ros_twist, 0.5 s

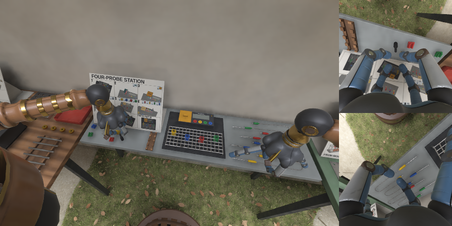R 437 -349 128, 0 0 -100, 100 1 0, 15, tips 0 -18 163, 146 0 158, 0 18 163, -146 0 158. L 515 355 93, 14 3 -99, -86 50 -10, 37, tips 0 28 179, 29 0 178, 0 -29 179, -29 0 179. Base. Camera 111 13 765, 63 11 -77, 17 -99 0

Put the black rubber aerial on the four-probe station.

right_twist: {linear: {x: -0.001, y: 0.000, z: 0.000}, angular: {x: 0.00, y: 0.00, z: 0.00}}
right_gripper: {position: 0.016}
right_thumb: {thumb_x: 0.000, thumb_y: 0.000, thumb_z: 0.000}
right_index: {index_x: 0.000, index_y: 0.000, index_z: 0.000}
right_middle: {middle_x: 0.000, middle_y: 0.000, middle_z: 0.000}
right_ring: {ring_x: 0.000, ring_y: 0.000, ring_z: 0.000}
left_twist: {linear: {x: -0.026, y: -0.007, z: -0.105}, angular: {x: 0.02, y: 0.00, z: 0.00}}
left_gripper: {position: 0.024}
left_thumb: {thumb_x: 0.000, thumb_y: -0.002, thumb_z: 0.000}
left_index: {index_x: -0.002, index_y: 0.000, index_z: 0.000}
left_middle: {middle_x: 0.000, middle_y: 0.002, middle_z: 0.000}
left_ring: {ring_x: 0.002, ring_y: 0.000, ring_z: 0.000}
cmd_vel: {linear: {x: 0.000, y: 0.000}, angular: {z: 0.000}}
